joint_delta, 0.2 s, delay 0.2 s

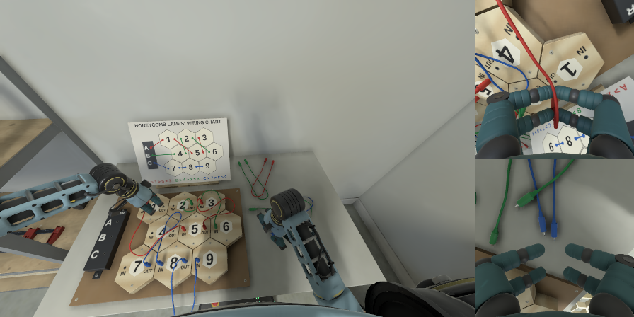R joints -13 5 -19 127 2 -113 172, 308 -149 59, -1 2 -100, -88 -47 0, 24, tips 19 -20 109, 19 20 109, -19 20 109, -19 -20 109. L joints 77 72 -102 110 -102 57 86, 441 290 98, 15 -15 -98, 71 71 0, 0, tips 19 5 108, 19 -6 108, -19 -8 109, -19 9 109. Torso joints 773. Base. Head -5 48. Camera 131 -5 671, 67 -6 -74, -9 -100 0

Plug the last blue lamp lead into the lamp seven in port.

R437455529452444600447499i500500500m500499499r500500500 L477479487475479471508500t500496497i500506495m500508494r500492494 B500500500
